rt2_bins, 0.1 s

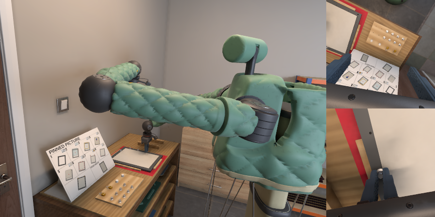R 626 -510 48, 0 0 -100, 20 98 0, 10. L 634 -97 511, 0 0 -100, 0 100 0, 110. Base. Camera 317 983 794, 13 -96 -25, -99 -15 6

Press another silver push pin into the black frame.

0 127 129 125 128 128 128 255 128 128 128 128 128 128 0 128 128 128
